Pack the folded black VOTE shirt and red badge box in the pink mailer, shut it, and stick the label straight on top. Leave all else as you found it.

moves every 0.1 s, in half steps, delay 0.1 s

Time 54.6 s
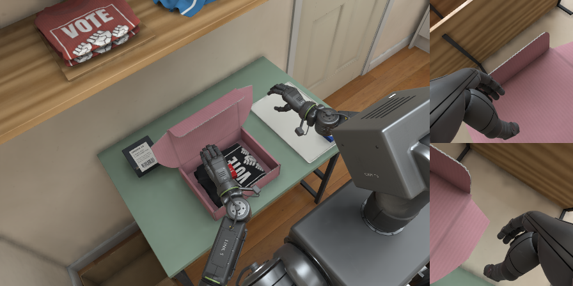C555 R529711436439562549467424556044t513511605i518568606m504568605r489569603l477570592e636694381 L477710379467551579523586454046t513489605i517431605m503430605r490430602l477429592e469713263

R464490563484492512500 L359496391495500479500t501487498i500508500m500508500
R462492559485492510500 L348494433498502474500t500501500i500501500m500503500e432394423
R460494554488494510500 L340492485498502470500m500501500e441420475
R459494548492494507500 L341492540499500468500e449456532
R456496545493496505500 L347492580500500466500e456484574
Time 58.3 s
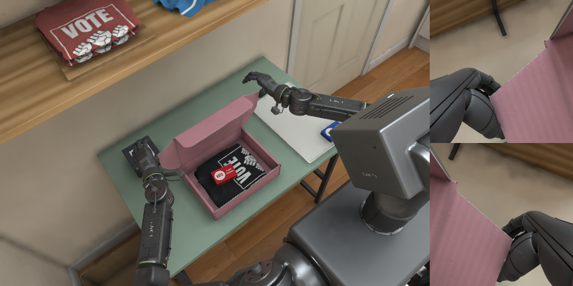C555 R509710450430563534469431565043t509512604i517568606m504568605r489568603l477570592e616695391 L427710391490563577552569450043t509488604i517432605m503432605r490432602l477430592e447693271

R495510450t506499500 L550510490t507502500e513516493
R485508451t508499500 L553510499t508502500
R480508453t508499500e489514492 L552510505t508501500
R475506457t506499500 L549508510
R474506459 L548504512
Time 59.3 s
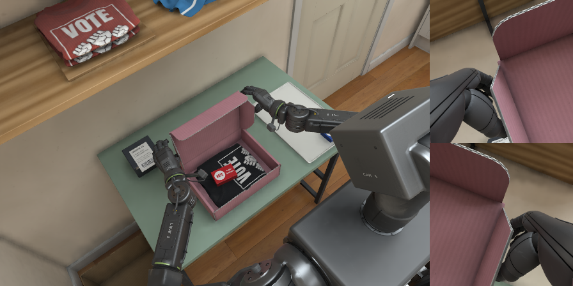C555 R504712435430563534469430565042t511513604i517568606m504568605r489568603l477570592e616699388 L443712391490563577551570450042t510487605i517432605m503432605r490432602l477430592e451697271

Lt506503500
R492500494501500503500 Lt507504500
R496500495t507496500
Lt508505500
Rt508496500
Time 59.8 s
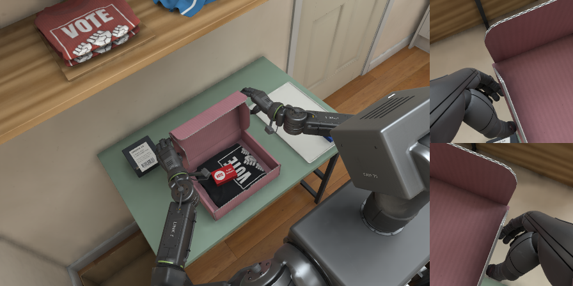C555 R503712434430562535470429564042t510513604i517568606m504568605r489568603l477570592e614701387 L444712392490562578551571450042t510487604i517432605m503432605r490432602l477430592e452699272

Rt508496500 Lt509505501
Rt509496500
Lt509505501
hold
Rt508497501 Lt508504500
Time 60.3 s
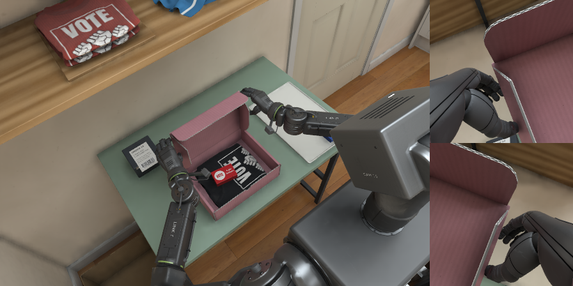C555 R503712434430562535470429564044t512511604i517568606m504568605r489568603l477570592e614701387 L444712392490562578551571450044t512489605i517432605m503432605r490432602l477430592e452699272

Rt508497501
hold
Lt507502500
Rt508498500
Rt507498500
R498502495500498500500 L507502499502500501500
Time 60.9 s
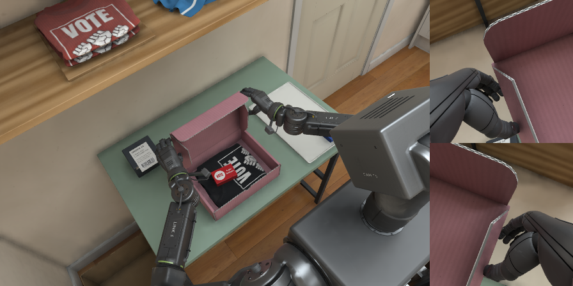C555 R503712434430562535470429564045t513510605i517568606m504568605r489568603l477570592e614701387 L444712392490562578550571450045t513490605i517432605m503432605r490432602l477430592e452699272

R501504489503496499500 L512504495501502503500
R504506484505496498500 L515506490502504505500t506501500
R506508480505496498500 L516508488500504504500
R510510476508494498500 L520510483501506507500
R515514467511490497500 L527514476499510511500
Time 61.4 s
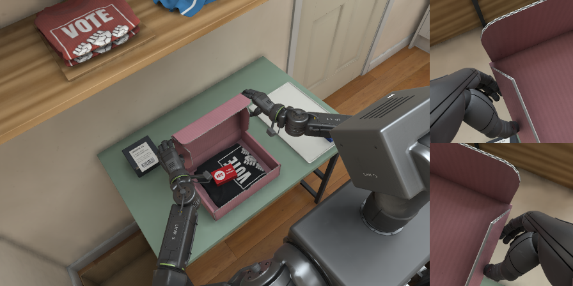C555 R504713432430562536468428561044t513511605i517568606m504568605r489568603l477570592e615701386 L446713391489562578548572450044t513489605i517432605m503432605r490432602l477430592e453700270

R519520460512488495500t506498500 L532520469499512515500
R522524455513486493500e530504482 L535524464498514517500e506504467
R523528456513488493500t504498500e528506481 L535528464499512515500t504502500e508506468
R522530458511490497500e527510476 L535532464499510511500i501501500e511510470
R523536460508492498500i501499500e522516471 L533536468498508508500t503501500
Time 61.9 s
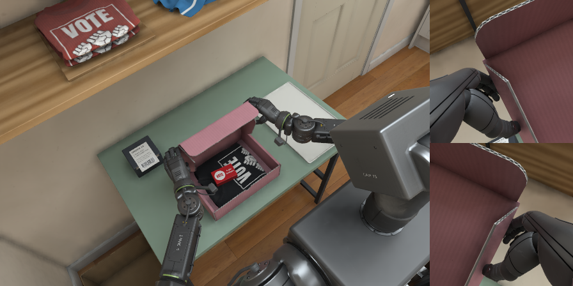C555 R508717425430562535460425552045t515510605i517568606m504568605r489568603l477570592e621702383 L451717385489561578537576446045t515490605i517431605m503432605r490432602l477430592e454700264

R521540464506494497500t503499500e520520467 L529540470499506506500t502501500i502503500
R518542466509492496500 L527542474499508511500
R515542467515486492500t502499500 L528542477498514517500
R513540471522480489500 L527540478496520525500t501501500
R511538472525478486500t501499500 L527540483494522528500
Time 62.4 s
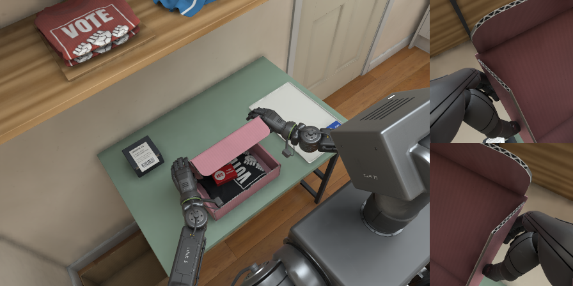C555 R511724419429561535455422544045t515510605i517568606m504568605r489568603l477570592e625705377 L456724379489561579528578444044t515490604i518433605m503432605r490432602l477430592e457703258

R510536473525476486500 L524538485494522528500t501500500
R506534476527476487500i501499499e501520469 L522534489496518525500t501500500i501501501
R505534478529474484500t501501500 L517532489496516520500t500499500
R502532479532472483500 L515530492496516520500
R500532479534470479500t501501500 L514530494496514520500
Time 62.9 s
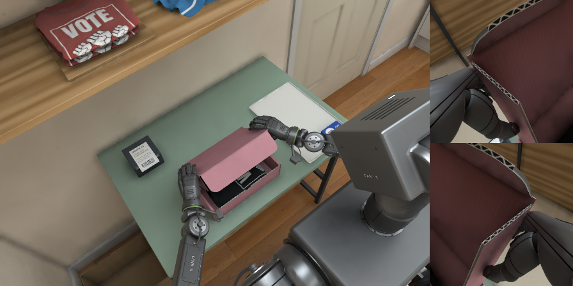C555 R513729415428560535444420522045t513509604i518566605m504568605r489568603l477570592e627708371 L459730376490561579508579440044t513490604i519434606m503432605r490432602l477430592e460705255

R497534480535470480500t501501500i500501501 L515530497496514520500t502499500i499499500
R495534479538472479500t501502500 L514530499494510520500i499499499
R492532480539474478500i499501501 L513528500495508518500t502498500
R491528482535480480500i499500500 L511524501494504515500t503498500
R495518493525488484500 L504518502i500499500
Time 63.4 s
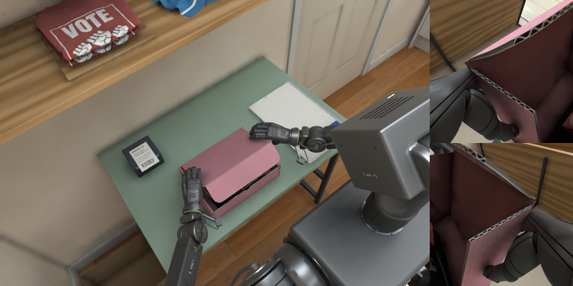C555 R514734411427560533434425492046t513509604i518568606m504568605r489568603l477570592e628695386 L462734375492560579494579439047t511493604i518433605m503432605r490432602l477430592e456701256

Rt501504500 Lt503495500
R499506497 Lt503494500
Lt503493500
Rt500504500i501499500 Lt503493500
Lt503492500
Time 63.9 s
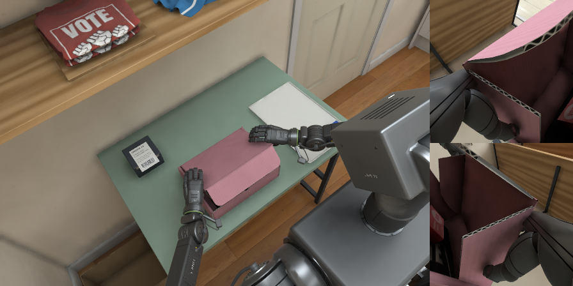C555 R514736410429562534431429483046t513510604i517569605m504568605r489568603l477570592e627693388 L462736375490561578490578438047t512492604i518432605m503432605r490432602l477430592e456702256

R498502499504500497500t500502500i501501500m500502500r500502500l500502500 Lt503494500i500498500m500498500r500498500l500498500
R501502503507496495500t500501500
R502502508514492491500 L492498494501496498500
R505502512521486486500 L479498480501492494500t503495500
R508504515525484484500t500499500 L465496463503486490500
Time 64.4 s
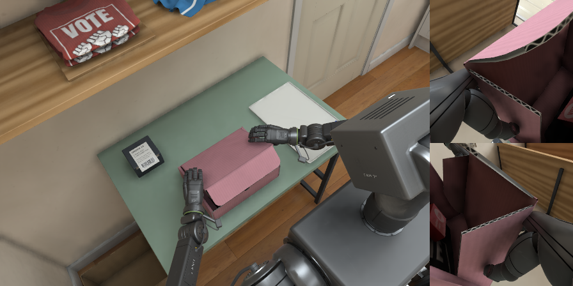C555 R514736411430562534430432479046t513511605i518570605m504569605r489570603l477572592e626692389 L461736374490561578491578438047t513491604i518431605m503431605r490430602l477428592e456702256

R511504517525482482500t500498500e486448540 L456496447505482487500
R511504517525482484500i500498500e484448539 L472496429507480488500t500500501e511486440
R510502515521486486500e487452534 L505500410506480489500t498503500e522488424
R508502511515490490500i500494500 L546502391506478494500t498504500e534488410
Ri500493500 L578504374506478494500e539480401
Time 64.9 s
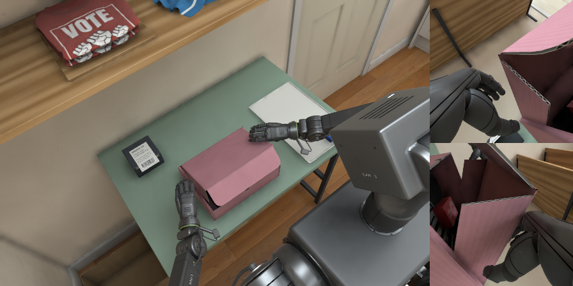C555 R515737414432563537427444461050t513509605i518574605m504570605r489570603l477572592e624684395 L456735362485560579505580440045t514489605i518431605m503431605r490430602l477428592e457699247

R505500503i500492500 L598504362505476496500t499502500
Ri500492500 L610506357506476494500
L622506386506478497500
Ri501492500 L639508438508480498500
L651510501507484499500
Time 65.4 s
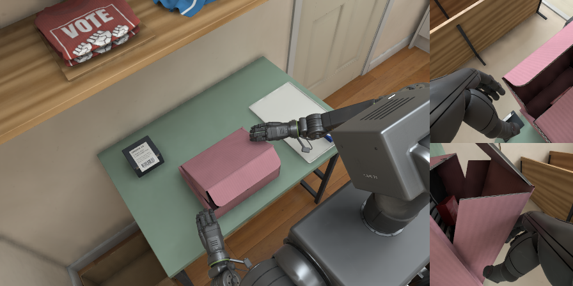C555 R515736415433564537426446459049t513509605i517571605m504570605r489570603l477572592e624681397 L475736337475558578516582445048t513491605i518431605m503431605r490430602l477428592e466695229

Ri501492500 L657512554506488501500
L653510583506490501500
L647510594506492501500
L630508592
Ri500493499 L604508582504498502500
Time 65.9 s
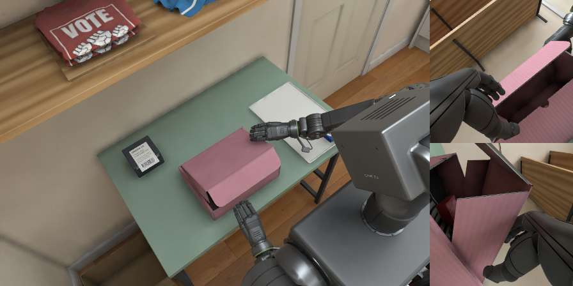C555 R515736415433564537426446459048t513509605i518570606m504570605r489570603l477572592e624681397 L504739348468554578521584450048t513491605i518431605m503431605r490430602l477428592e489713234

L565506570
L526508557502500501500
Ri501495500 L498510546
R502502496 L484512535
R503504495i501496500 L481514528
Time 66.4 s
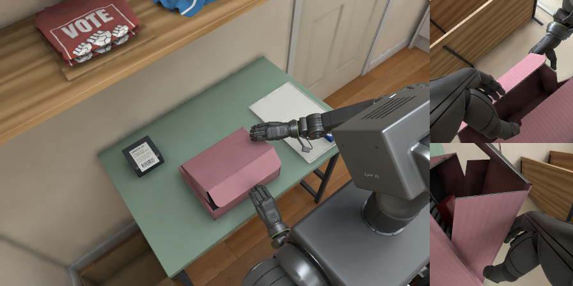C555 R516737415433564537426446459047t513509605i518568605m504570605r489570603l477572592e624681397 L513741361466553578520585452048t513491605i518431605m503431605r490430602l477428592e502722247

R503506495e496496503 L480516525
R503506495i500496500 L480518525
R501506494i501496500 L480520525m500497501
R500504496 L482520525
R500504496i501497500 L482520525m500497501
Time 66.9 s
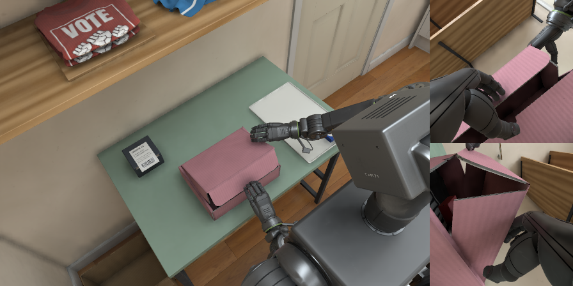C555 R516737415433564537426446459047t513509605i518568605m504570605r489570603l477572592e623681397 L509744366467552578520585452047t513491605i518431605m504432605r490430602l477428592e500723252

R503510495 L484522521
R505518491 L488526514
R507526488 L495530504m499497500
R507534486i501497500 L502530496
R505534487 L507522488
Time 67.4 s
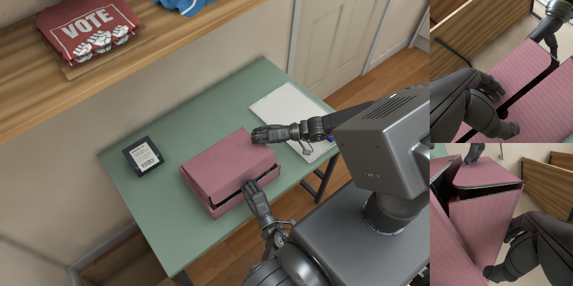C555 R517740414433564537426446459048t513509605i517569605m504570605r489570603l477572592e623682397 L507749369467553578520585452047t513491605i518431605m503431605r490431602l477428592e499723256

R503530490 L512510482m500497500
R502524492 L515500476
R500520496 L517492473
R499520497 L518488471m500501500
R499520497 L520482470
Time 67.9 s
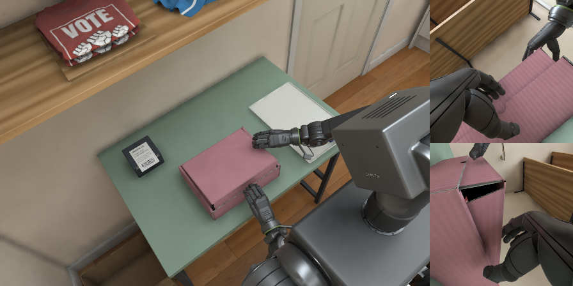C555 R517745413432564537427446459047t513509605i518569605m504570605r489570603l477572592e622684396 L510750366467553578520585451049t513491605i518431605m503428605r490430602l477428592e499723255

R498520499i500497500 L520480470
R498520499 L520476470m500501500
R497520501i500498500 L518474471
R497520501501500498500 L514468478
R497522501 L511464483
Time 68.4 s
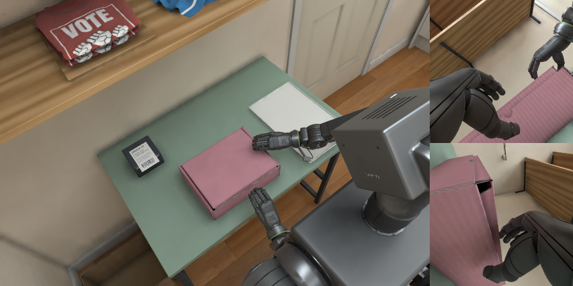C555 R517749413432564537427446459048t513509605i518569605m504570605r489570603l477572592e620686396 L513746360467553578521585451048t513491605i518431605m503430605r490430602l477428592e501722250

R495522502 L507462486
R495518502 L506466489
hold
hold
hold
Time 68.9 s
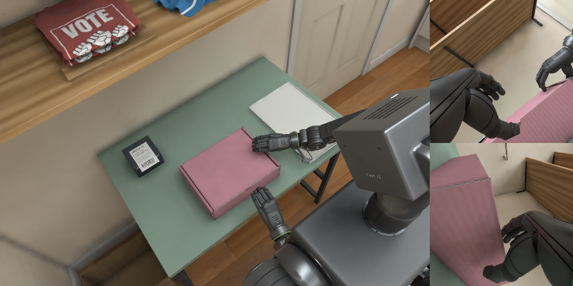C555 R517751413432564537427446458049t513509605i517571605m504570605r489570603l477572592e618687396 L515740358467553578520585451048t513491605i518431605m503430605r490430602l477428592e502721246

Ri501495500
hold
Ri502494500
hold
Ri502493500
L496500500
hold
Ri502493500
Ri502492500
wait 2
Li500499500
Ri502491500 Lt500504500i500494501m501497500r500505499l500501500
Lt500511500i501487501m501491501r500522490l502515499
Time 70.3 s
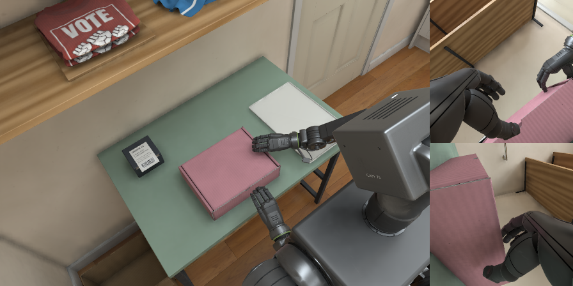C555 R517751413432563537427446458048t513509605i517571605m504570605r489570603l477572592e618687396 L515740358467553578520585451048t513491605i518430605m503430605r490430602l477428592e501721246

Lt500517499i502486500m502484501r501535471l505533487
Lt500515498i502488498m502484500r502529459l505536469
Ri502491500 Li501493498l503523463
hold
Ri502490500 Ll500500489
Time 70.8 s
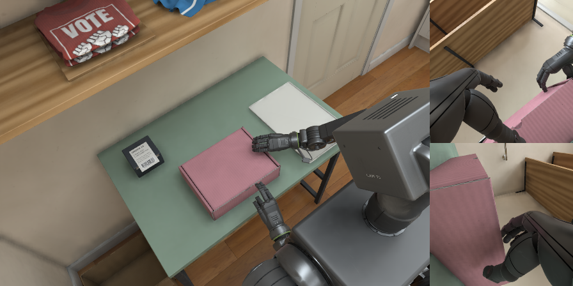C555 R517751413432563537427446458048t513509605i518571605m504570605r489570603l477572592e618687396 L515740358467553578520585451080t513509603i520412605m506411606r491467560l482469558e501721246

Lr500500498l501500497
Lr500500498l501500498
hold
Ll500500499
R498498499 L491498504t500489501i500505501m500505499r500499498l500499498
R498480499 L477492508498498499500t500484501i500511501m500511499
R497456501499502497500 L455484517496498498500t500484501i500513501m500511500r500499499l500499499
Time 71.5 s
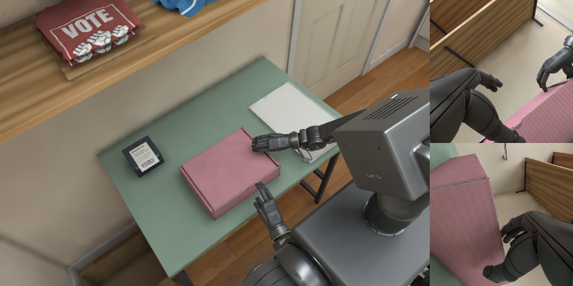C555 R517751413432564537427446459048t513509605i518570605m504570605r489570603l477572592e618687396 L514740358467553578520585451077t513504604i520414605m506414605r492467556l482468551e501721246

R497434501497506501500 L431474524495496497500t500486500i500511500m500513500
R494422499493512505500i499501500 L409466531495494497500t500486500i500511499m500512500
R492424498487522511500i498507500 L389458538495492497500t500494500i500510500m500512500
R488428498480532517500i498508500 L377454544493492496500t500495500i500511500m500511500
R484434501474542523500e536570436 L369452546493492496500t500497500i500505500m500505500
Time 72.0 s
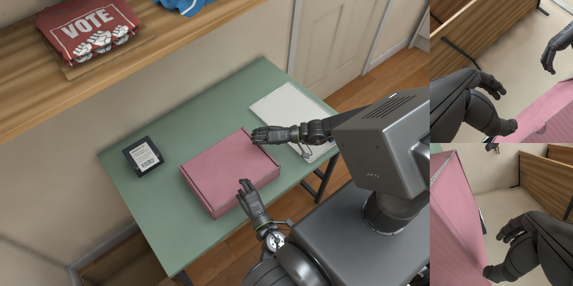C555 R516739414434564539425442467046t513509605i518566605m504570605r489570603l477572592e624684395 L499735364465556575524583449039t513485604i520433605m506433605r492466556l482467550e497721247

R483436502470548527500 L366452547493492496500i500505500m500504500
R483436502466552530500i500501500 L366454549493492496500t500497500
R484432505461544527500 L363458549493492496500t501486497i499508499m500508498r500500498l500500498
R479426509457528522500 L363466549493490496500t500498500i500502500m500501500r500500499l500500499
R476428512459502514500 L360474550493490496500t500503500i500499500r500500501l500500501e417476558
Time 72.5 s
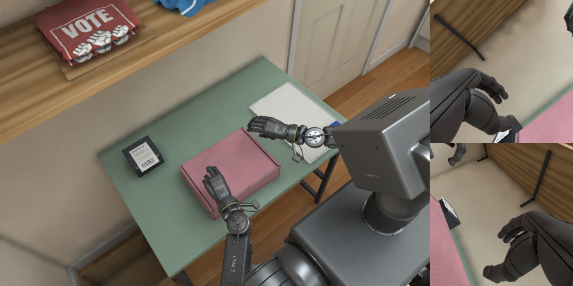C555 R513726415435562545432427503048t513509605i517569605m504570605r489570603l477572592e628696385 L473727374463561570529579446021t513476603i519442605m506442604r492466555l482467549e486720255

R477438513466472505500 L360482550491490495500t499507501r500500501l500500501
R480452512476450499500 L360488550491490495500
R484464512482436495500 L360496550491490495500
R489472512486432493500 L360500550493490496500
R490474510488430493500 L360504550493490496500e441462568
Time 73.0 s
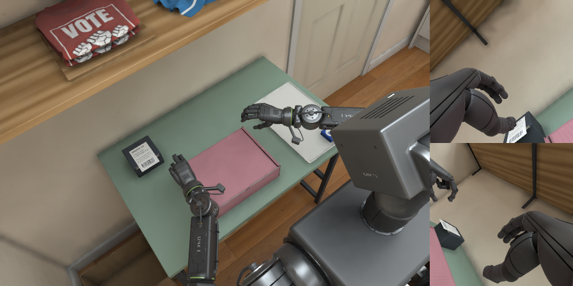C555 R508716417428567516432427503048t513509605i517570605m504570605r489570603l477572592e626694388 L445724384461566564534575444029t512482604i520440605m506439605r492466555l482467550e472715266

R491476509488434493500 L368504548494492494500e446460568
R489476508489442494500 L380504543493492496500
R491480504491452495500 L401504533493494496500
R495484502495464497500 L426502524495494497500
R498488499496476498500 L451502515
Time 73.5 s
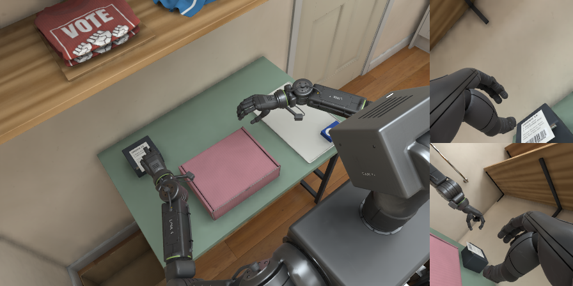C555 R506712418431570483432429481048t513509605i517570605m504570605r489570603l477572592e614695392 L421726393460570559539572442029t512482604i520440605m506439605r492466555l482467550e462708279

hold
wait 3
L501498498
hold
R501504498 L501502498
R501516498e494520499 L501516498e498514504
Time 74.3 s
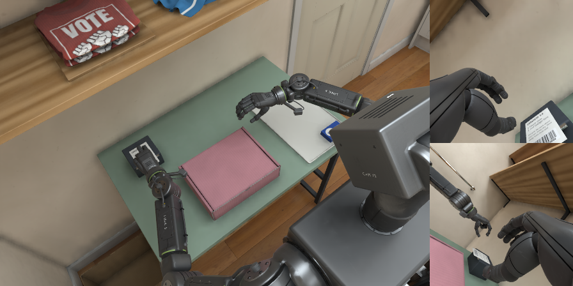C555 R505711418433570477433429477048t513509605i517570605m504570605r489570603l477572592e610694394 L417726395459571558540571442029t512482604i520440605m506439605r492466555l482467550e460706282

R501536498e494538499 L501536498e500534504
R499554497e494554499 L501554498e502552505
R501564498e494560499 L501564498e504560505
R501564498e494560499 L501564498e506562506
R501554498e497556501 L501556498e501556503
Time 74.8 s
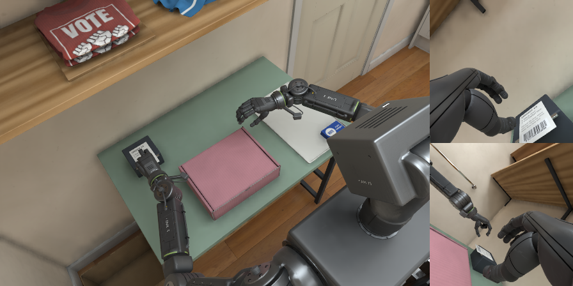C555 R505718418433570477433429477048t513509605i517570605m504570605r489570603l477572592e610701393 L417733395459571558540571442029t512482604i520440605m506439605r492466555l482467550e461713283

R501536498e498546504 L501538498e495546502
hold
hold
hold
hold
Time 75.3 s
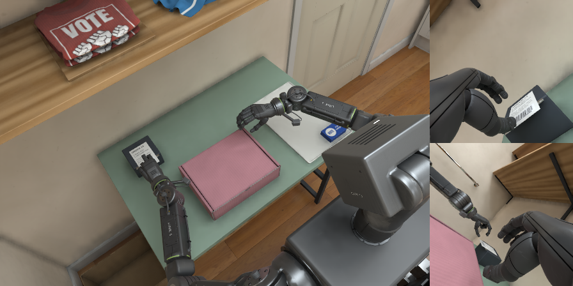C555 R505726418433571477433429477048t513509605i517570605m504570605r489570603l477572592e610709394 L417741395459571558540571442029t512482604i520440605m506439605r492466555l482467550e460721283

L501502498
L497512501
L495526504
L494536506
L494542508
L490536510
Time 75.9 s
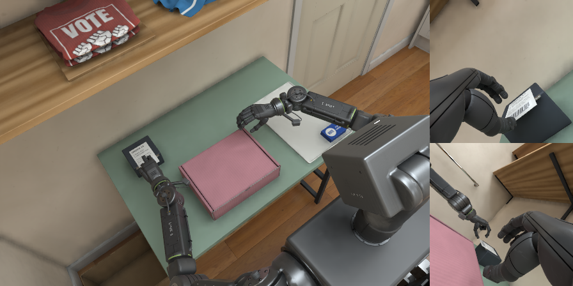C555 R505726418433571477433429477048t513509605i517570605m504570605r489570603l477572592e610709394 L416744396459571558540571442029t512482604i520440605m506439605r492466555l482467550e462722284

L491530513
L487518516
L487510516
L492504511
hold
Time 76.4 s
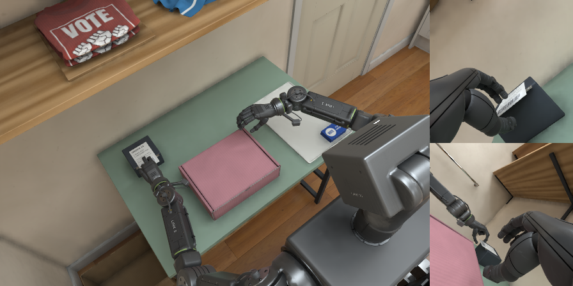C555 R505726418433570477433429477048t513509605i517570605m504570605r489570603l477572592e610709394 L414749399459571558540571442030t512482604i520440605m506439605r492466555l482467550e466724290

hold
hold
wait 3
L502496496
hold
hold
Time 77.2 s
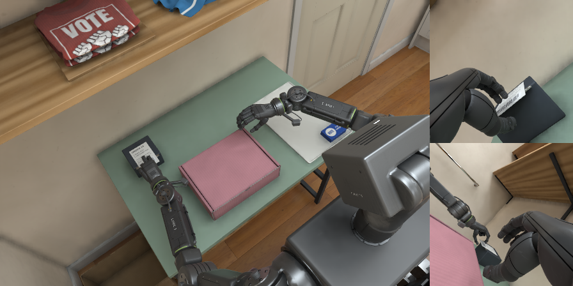C555 R505726418433570477433429477048t513509605i517570605m504570605r489570603l477572592e610709394 L413750400459571558540571442030t512482604i520440605m506439605r492466555l482467550e467724291

hold
hold
Lt500495500i500505500m500505500
hold
Li500505500m500505500
Lt500496500i500505500m500505500
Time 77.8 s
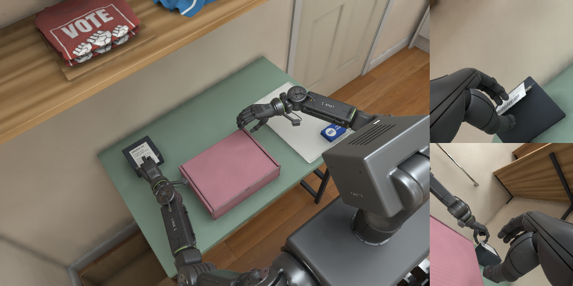C555 R505726418433570477433429477048t513509605i517570605m504570605r489570603l477572592e610709394 L413749400459571558540571442021t512478604i520444605m506444605r492466555l482467550e466724291

Li500505500m500505500
Lt500497500i500505500m500505500
Lt500497500i500505500m500505500
Lt500496500i500505500m500505500
Lt500496500i500505500m500505500
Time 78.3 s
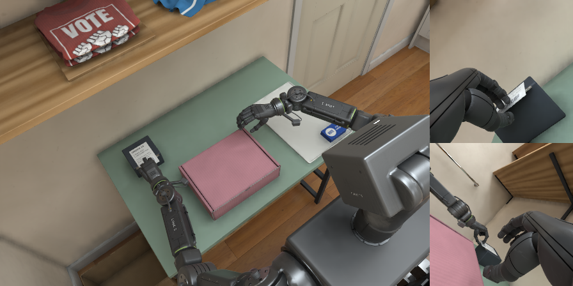C555 R505726418433570477433429477048t513509605i517570605m504570605r489570603l477572592e610709394 L413749400459571558540571442010t513474604i520451606m506451605r492466555l482467550e466724291

Lt500496500i500506500m500505500
Lt500496500m500500499
Lt500495500i500501499
Lt500495499i499504499m499504499
Lt501492497i498507497m499506498r500500498l500500499
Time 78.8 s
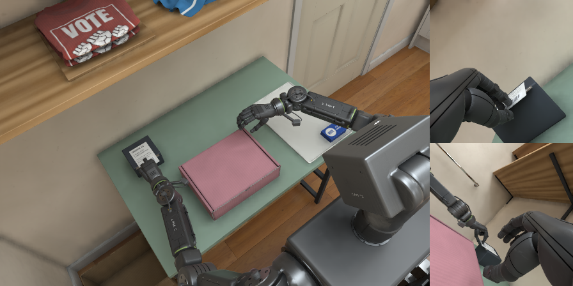C555 R505726418433570477433429477048t513509605i517570605m504570605r489570603l477572592e610709394 L413749399459570558540571442004t513471605i520455606m506453605r492466555l482467550e466724291

R501500498 Ll501500498
Lm500505498r500500497
L501490498i499504499l501500498
L502472496m500504499
L502452496t501491497r500499498l500499498
L503436495t500490497i499506497m499504498
